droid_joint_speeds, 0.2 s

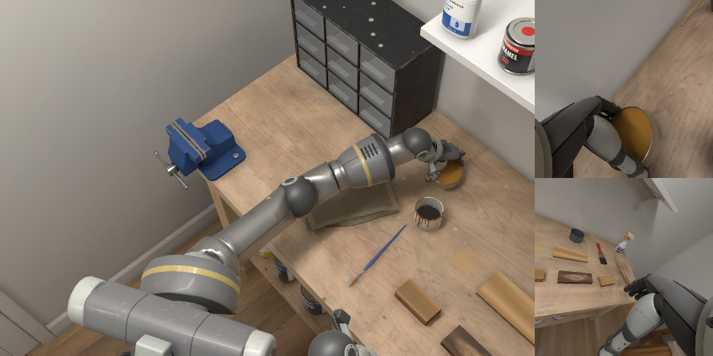R joints 132 22 -76 109 -99 103 -95, 536 19 338, 0 0 -100, 100 0 0, 81, tips 13 -10 103, 18 89 104, 3 90 105, -11 90 102, -24 88 86. L joints 72 55 -27 44 48 -60 8, 681 651 38, 0 0 -100, -85 -53 0, 81, tips 13 9 104, 17 -86 105, 3 -83 105, -11 -78 102, -23 -78 90. Torso joints 201. Camera 475 -273 1444, -15 53 -84, 99 11 -11

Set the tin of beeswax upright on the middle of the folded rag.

[0.00, -0.01, 0.00, -0.01, 0.00, 0.00, 0.00, 0.00, 0.000, 0.000, 0.000, 0.000, 0.000, 0.000, 0.000, 0.000, 0.000, 0.000, 0.000, 0.000, 0.000, 0.000, 0.000, -0.30, 0.40, 0.16, 0.80, 0.19, -0.40, 0.23, 0.19, 0.000, 0.000, 0.000, 0.000, 0.000, 0.000, 0.000, 0.000, 0.000, 0.000, 0.000, 0.000, 0.000, 0.000, 0.000, 0.000]
